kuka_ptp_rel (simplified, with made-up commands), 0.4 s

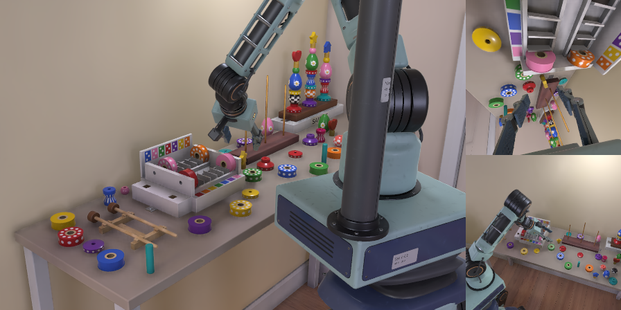R joints 21 44 41 124 70 -58 -28, 566 -29 112, 55 -43 -71, 72 68 14, 69. Torso joints 379. Base. Camera -613 630 591, 82 -44 -36, -47 -88 1

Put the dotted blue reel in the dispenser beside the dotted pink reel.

PTP_REL {A1 11.40, A2 0.27, A3 -7.17, A4 12.03, A5 -32.29, A6 1.53, A7 4.80}
